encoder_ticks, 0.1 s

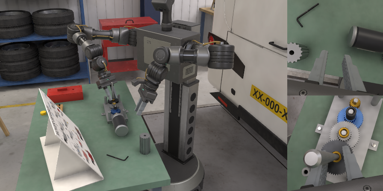R joints 101 35 -110 129 -42 -2 -89, 417 -80 917, 0 53 -85, 100 0 0, 27. L joints 116 49 -107 125 -65 -3 -44, 523 254 1006, 37 -21 -90, -50 -87 0, 27. Torso joints 689. Base. Camera 1262 1070 1633, -62 -65 -45, -72 69 -1
3197,2448,799,3513,1567,2024,1031,27,3372,2608,829,3474,1309,2016,1553,27,689,0,0,2048

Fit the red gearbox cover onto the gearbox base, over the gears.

3204,2449,802,3515,1565,2030,1036,27,3372,2608,829,3474,1309,2015,1553,27,689,0,0,2048
